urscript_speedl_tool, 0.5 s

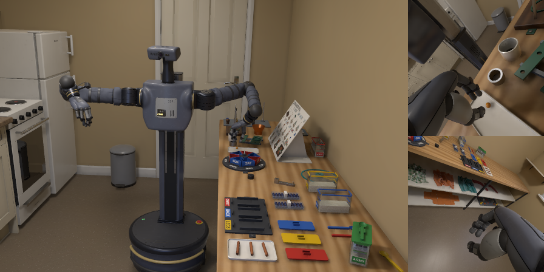R -565 511 1815, 6 100 -2, 74 -6 -67, 15, tips 15 32 124, 23 62 126, 7 62 125, -10 40 66, -22 39 59. L 219 680 2155, -2 100 1, 85 2 -53, 20, tips 15 -29 125, 23 -64 125, 6 -64 125, -10 -40 66, -21 -39 60. Base. Camera 744, 1 29 96, 100 -3 0

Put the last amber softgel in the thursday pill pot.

speedl(in_tool([0.000, 0.000, 0.000, 0.00, 0.00, 0.00]), a=5) # right
rq_move(214) # right
set_thumb([0.000, 0.000, 0.000]) # right
set_index([0.000, 0.000, 0.000]) # right
set_middle([0.000, 0.000, 0.000]) # right
set_ring([0.000, 0.000, 0.000]) # right
set_little([0.000, 0.000, 0.000]) # right
speedl(in_tool([0.001, -0.001, 0.007, 0.00, 0.00, -0.05]), a=5) # left
rq_move(202) # left
set_thumb([0.000, 0.000, 0.000]) # left
set_index([0.000, 0.000, 0.000]) # left
set_middle([0.000, 0.000, 0.000]) # left
set_ring([0.000, 0.000, 0.000]) # left
set_little([0.000, 0.000, 0.000]) # left
set_base([0.000, 0.000, 0.000])
